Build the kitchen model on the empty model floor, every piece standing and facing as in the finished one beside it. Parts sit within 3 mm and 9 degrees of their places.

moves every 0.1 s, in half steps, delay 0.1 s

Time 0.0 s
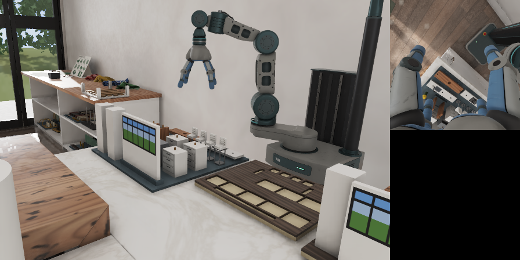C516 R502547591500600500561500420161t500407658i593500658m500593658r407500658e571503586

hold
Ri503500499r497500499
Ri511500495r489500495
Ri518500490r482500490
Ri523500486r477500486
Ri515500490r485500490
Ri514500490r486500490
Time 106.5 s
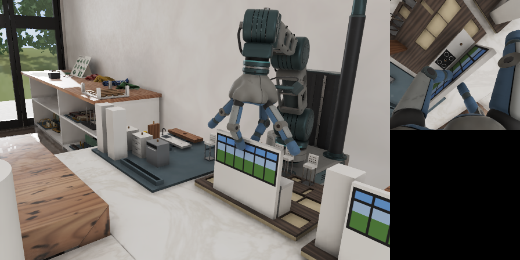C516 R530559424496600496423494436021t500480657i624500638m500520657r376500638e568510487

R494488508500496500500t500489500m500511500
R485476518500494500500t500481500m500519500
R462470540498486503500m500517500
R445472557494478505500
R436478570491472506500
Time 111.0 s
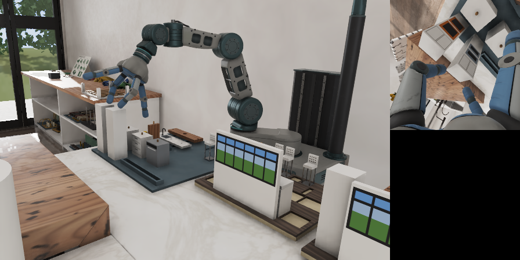C516 R434552501455581463564500423058t500461657i624500638m500539657r376500638e528507554

R502524501
R503526500
R500522500
R500516500
hold
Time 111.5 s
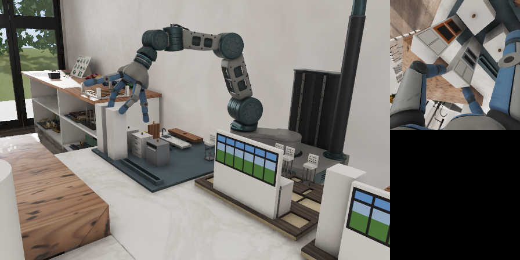C516 R435557501456582463565500424058t500461657i624500638m500539657r376500638e528507554

R500502500
hold
hold
Rt500504500m500495500
hold
Rt500504500m500495500
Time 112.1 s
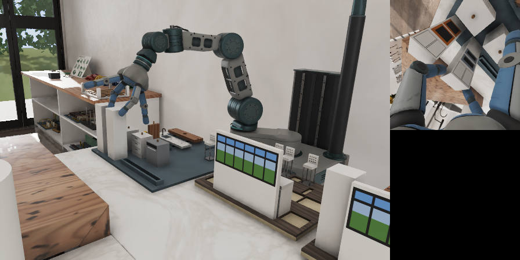C516 R434559501456582463565500424058t500461657i624500638m500538657r376500638e528507554

Rm500495500
Rt500499500m500495500
Rt500505498i499500501m500492497r501500501
Rt500517494i495500504m500477490r504500503
Rt500527488i493500506m500465480r507500506
R500490500t500528487m500462478
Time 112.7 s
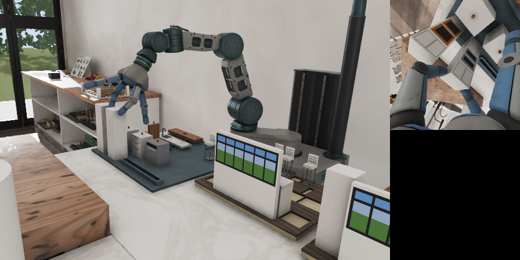C516 R435559501456582463565500424047t500465657i623500639m500531657r377500639e528507554

R500474500i493500505m500461477r507500505
R504448498i493500505r507500505
R511422495i493500505r507500505
R526410487i493500505r507500505
R547412475i493500505r507500505
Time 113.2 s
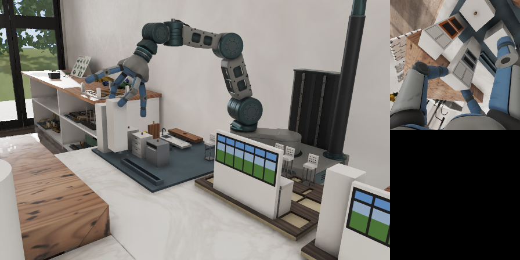C516 R435551500456582463565500424045t500467656i614500646m500531657r386500646e528507554

R568428462i493500504r507500504
R584450454i493500504r507500504
R591474447i492500504r507500504
R597490446i493500504r507500504
R598498444
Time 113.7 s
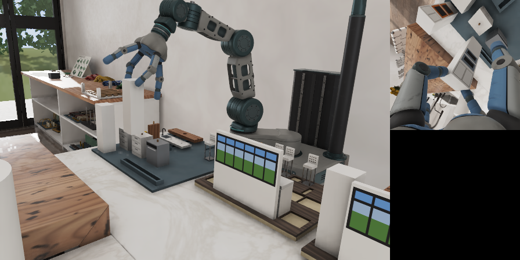C516 R451533492456582463565500424045t500467656i604500652m500531657r396500653e539504551

R598498447
R597500446e556502490
R596504448
R596510448
R596518448
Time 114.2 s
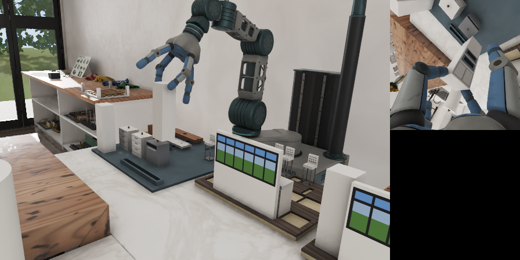C516 R479533476456582462565500424045t500467656i598500656m500531657r402500656e556503548

R593526448
R589536450
R584546454
R578552455
R568552462
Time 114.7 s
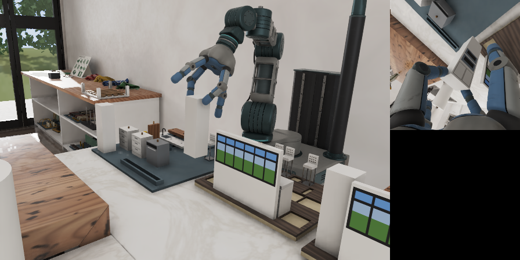C516 R501540464456582463565500424045t500467656i598500656m500531657r402500656e566506545

R555548470
R539538479
R525528486
R513518492
hold
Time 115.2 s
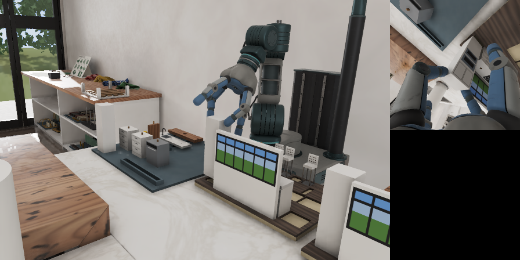C516 R516553455456582463564500424045t500467656i598500656m500531657r402500656e568507544

hold
Rt500526488i499500500m500460476
hold
hold
hold
hold
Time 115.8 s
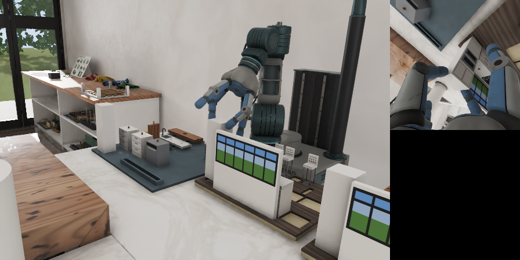C516 R517555455456582463565500424045t500467656i597500656m500531657r402500656e568507544

hold
hold
hold
R499498502
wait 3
R501502498
R501504498
R501504498
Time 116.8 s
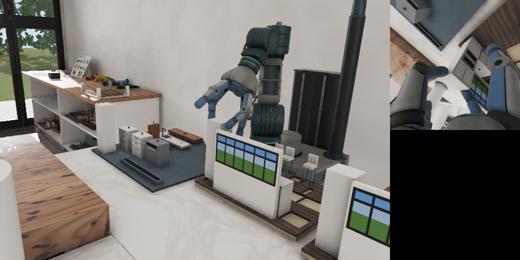C516 R516554455456582463565500424045t500467656i597500656m500531657r402500656e568507544

hold
hold
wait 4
R500500500500498500500
hold
R500502500
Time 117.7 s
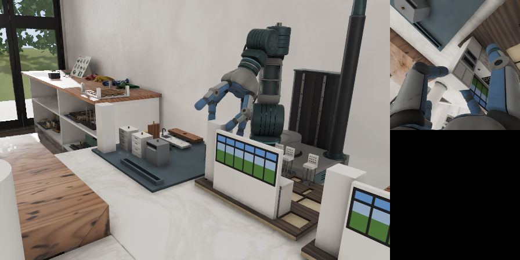C516 R516555454456582463565500424045t500467656i597500656m500531657r402500656e567507544

R502504501
R502506501
R502508501
R500508500
R500504500
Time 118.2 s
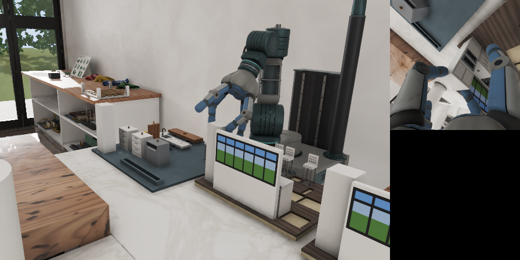C516 R517557454457582463565500424045t500467656i597500656m500531657r402500656e567507544

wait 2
R500500500
hold
Rt500520492m500468483
Rt500507498m500489496
Rt500499500m500501500
R500502500t500497500m500503500
Rt500497500m500503500
hold
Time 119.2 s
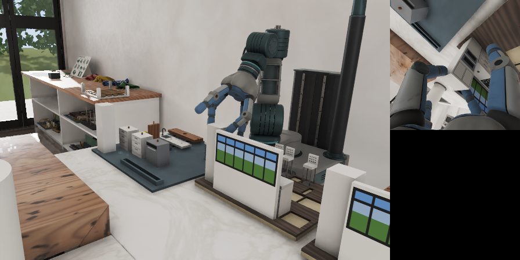C516 R517558454456582463565500424051t500464657i597500656m500534657r402500656e567507545

Rt500499500
hold
R500498500
R500492500
R500484500
R500476500
R500474500
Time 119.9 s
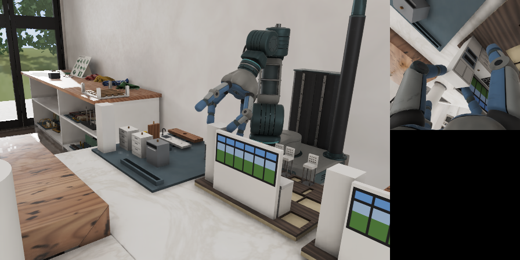C516 R517556454457582462565500424054t500463657i597500656m500535657r402500656e567507544

R500478500t500501500i509500495m500502500r491500495
R500484500t500500501i518500490m500503500r485500491
Rr485500491
Rt500499500i514500491r486500490
Rt500499500i512500491r487500490
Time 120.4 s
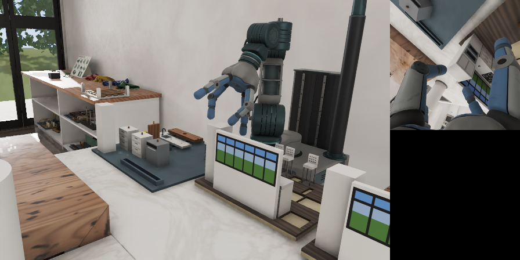C516 R517551454457582463565500424056t500463658i612500647m500538657r388500648e568507543

Ri510500492r490500492
R496498502
R488494511500504497500r497500497
R476490520499510492500
R460494533496518485500i501500499
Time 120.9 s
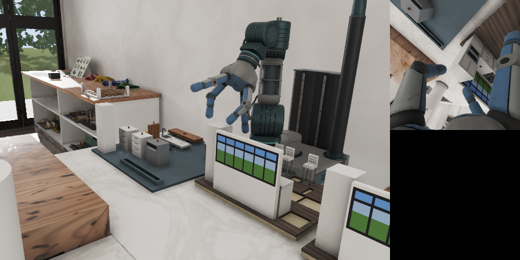C516 R515551456457582463564499423058t500462657i623500639m500538657r377500639e568507543

R447500544495524482500
R444504548495528479500
R449506545496530478500
R452508540496530478500
R453510538495530479500
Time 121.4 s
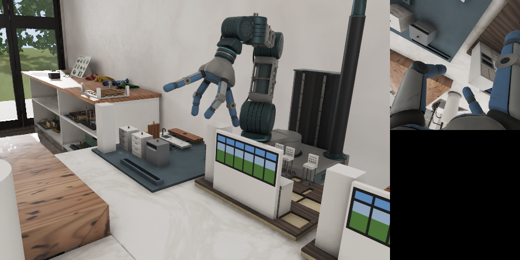C516 R502551467464588470542486410058t500462657i624500638m500538657r376500638e565505545

R453510538497532480500
R457512536498532482500
R457514533498532482500
R457516533498532482500
R457520533500532483500
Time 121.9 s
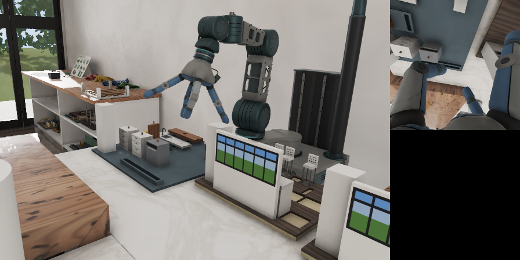C516 R491555477473593477511479403058t500462657i624500638m500538657r376500638e558503544

R460524533500532483500
R459530530500532483500
R458536532502532484500
R456550530503532485500
R456558530503534485500
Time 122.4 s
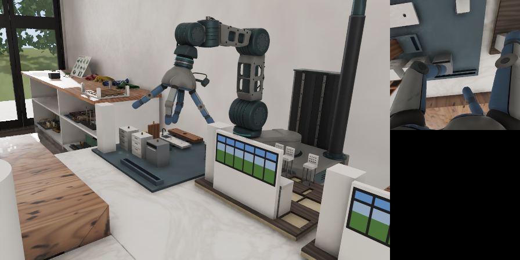C516 R481562485481597484482480404058t500462657i624500638m500538657r376500638e549503541

R455554532502534487500
R454544534502534487500
R456530535505534486500
R453516538506534487500
R451502541507534490500
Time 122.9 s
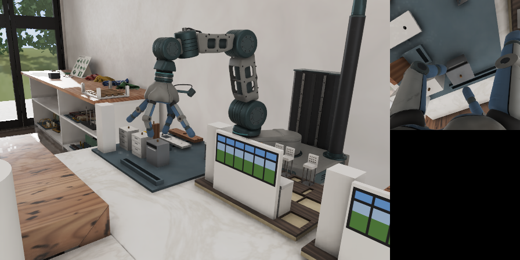C516 R468575494492599492448489415058t500462657i624500638m500538657r376500638e537504536

R450494543507534490500
R450490543507532490500
R451494541506526492500
R464502531503518495500
R479508519502510497500
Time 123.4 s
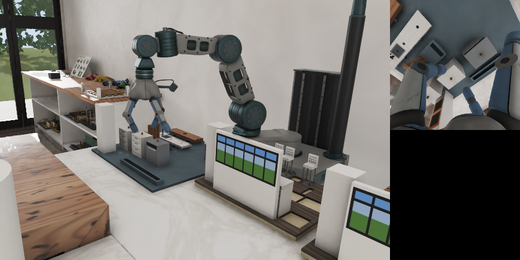C516 R455573506500600499426499433058t500462657i624500638m500538657r376500638e524509534

R493506507503504500500
R499502502
hold
R500500500500500500500
hold
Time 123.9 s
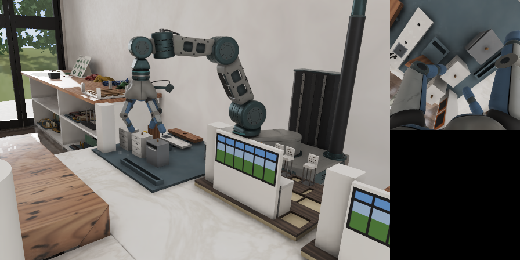C516 R454574507500600500424500435058t500462657i624500638m500538657r376500638e521510533

hold
R501510498499502502500
R501518498
R500526500
R500528500
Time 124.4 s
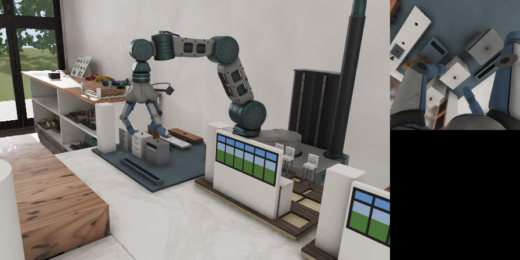C516 R454577507500600500423500436058t500462657i624500638m500538657r376500638e521510533

R500524500
R500516500
R500510500
hold
hold
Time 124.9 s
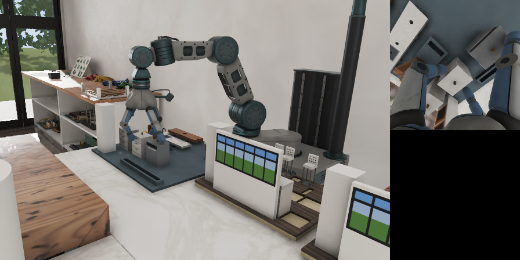C516 R454582507500600500423500436058t500462657i624500638m500538657r376500638e521510534

R500498500
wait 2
Rt500505500m500495500
hold
Rt500505500m500495500
Rt500505500m500495500
Rt500505500m500495500
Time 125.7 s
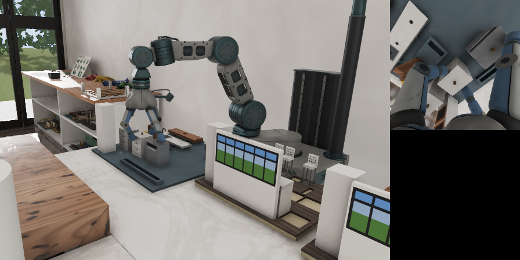C516 R454582507500600500423500436050t500466657i624500638m500535657r376500638e521510534

Rt500499500m500495500
Rt500503499m500495498
Rt500507497i497500503m500489496r503500503
Rt500512495i493500506m500485493r507500506
Rt500511496i493500506r507500506
R500494500t500511496i493500506m500485494r507500506
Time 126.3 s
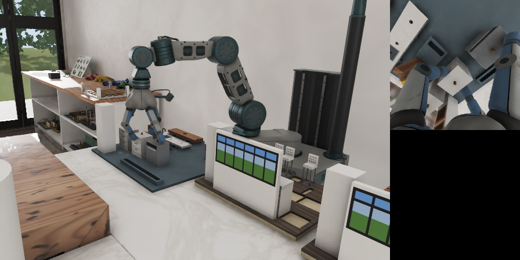C516 R454582507500600500423500436043t500469657i621500640m500531657r379500641e521510534

R500480500i493500505r507500505
R503468500i493500505m500484494r507500505
R504460501i493500505r507500505
R511444498i493500505r507500505
R521424498i493500504r506500504
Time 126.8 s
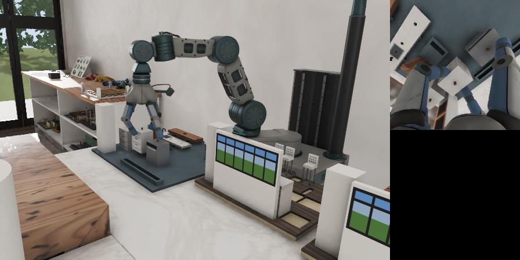C516 R454576507500600500423500436043t500469657i611500649m500531657r389500649e521510534

R545416495i497500502r503500501
R571422494r499500499
R590436487i498500501r501500500
R601448481i499500501r505500503
R606464472
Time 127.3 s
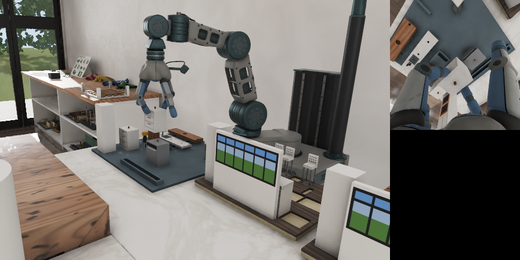C516 R465558506499600500423499436043t500469657i606500652m500531657r394500651e533505535

R607476463
R603486451t500510497i503500498
R599492440i504500497
R594498432
R594500429
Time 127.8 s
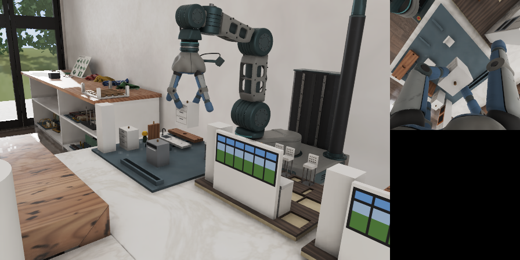C516 R495551495499600500423499436043t500469657i607500652m500531657r399500655e552503537

R592500428
R591500427
R589502426
R589502426
R589504426
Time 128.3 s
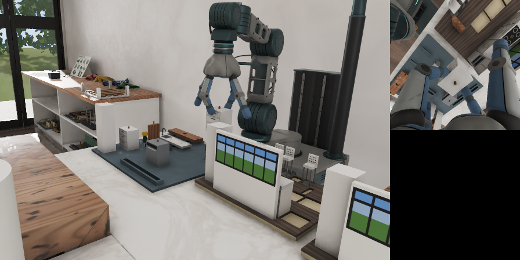C516 R519551476499600500423499436043t500469657i609500650m500531657r399500655e561503532

R589508426
R585520428
R583534431
R568544445498500499500
R541544466
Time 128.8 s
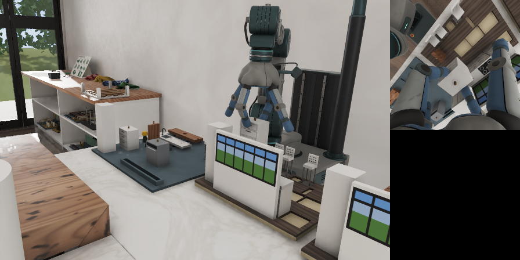C516 R542555456499600500423500436043t500469657i609500650m500531657r399500655e566503523

R523542482
R518540485
R519540484
R515550486
R510560492
